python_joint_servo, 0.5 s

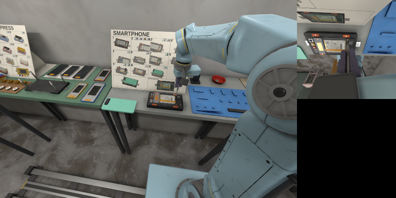R joints -19 6 -2 101 -26 86 -23, 447 116 100, 1 -1 -100, 25 -97 1, 7. Torso joints 257. Base. Head 8 46. Camera 19 196 426, 69 10 -72, 14 -99 0
arm.servo_j([-0.332, 0.106, -0.037, 1.758, -0.449, 1.508, -0.396])
arm.gripper.move(0.007)
torso.move(0.257)
base.move(0.000, 0.000, 0.000)
head.move(0.141, 0.802)

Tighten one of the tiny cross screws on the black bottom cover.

arm.servo_j([-0.386, 0.117, -0.102, 1.758, -0.441, 1.501, 0.579])
arm.gripper.move(0.000)
